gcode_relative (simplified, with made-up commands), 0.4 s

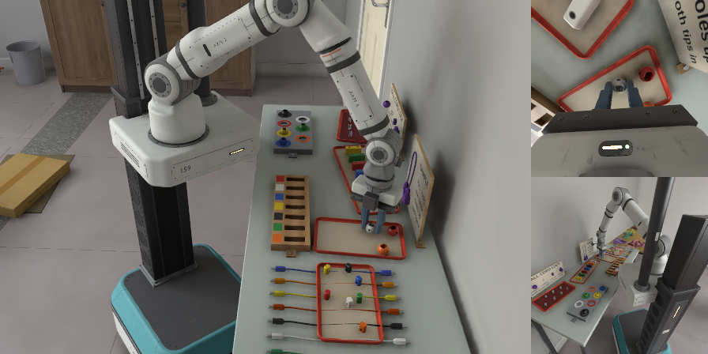R 542 269 25, 0 0 -100, 93 38 0, 26. Base. Camera 1222 -523 846, -68 47 -56, 57 82 0

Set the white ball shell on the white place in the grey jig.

G91 G1 X-21.9 Y9.8 Z53.6 A0.0 B0.0 C-4.3 S20.6
